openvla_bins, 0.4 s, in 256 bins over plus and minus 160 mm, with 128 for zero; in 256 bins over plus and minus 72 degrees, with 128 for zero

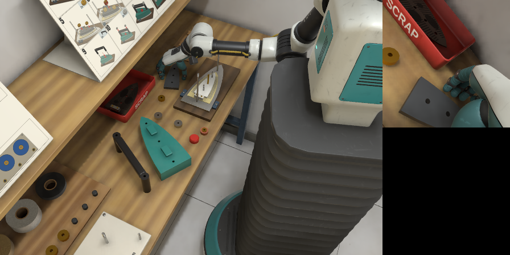R -71 -199 1441, -1 61 79, -100 -8 5, 68, tips 15 5 125, 21 88 126, 4 88 125, -12 89 121, -28 89 109. Base. Camera 1035, 1 -61 -79

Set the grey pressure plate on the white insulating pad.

128 128 128 128 128 128 120 128 137 128 129 118 128 129 118 128 128 118 128 128 118 128 128 128 128
